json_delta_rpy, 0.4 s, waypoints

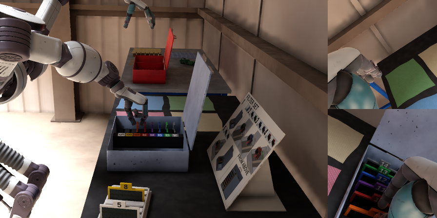R 699 -249 940, 6 3 -100, 99 -16 5, 3, tips 22 41 153, 24 75 155, 9 54 91. L 686 307 1281, 0 0 -100, -100 0 0, 119, tips 21 13 152, 30 -130 154, 6 -130 154. Base. Camera 745 -1747 1535, 4 94 -34, 100 -3 3

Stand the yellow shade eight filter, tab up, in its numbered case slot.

{"right": {"position": {"x": -2.9, "y": -6.7, "z": 46.0}, "grip": 0.03, "thumb": {"thumb_x": 0.3, "thumb_y": -0.4, "thumb_z": 0.0}, "index": {"index_x": -0.2, "index_y": 0.0, "index_z": 0.0}, "middle": {"middle_x": 0.0, "middle_y": 0.0, "middle_z": 1.4}}, "left": {"position": {"x": -0.3, "y": 0.0, "z": 0.3}}, "base": {"forward": -0.1, "left": 0.0, "turn_left": 0.0}}
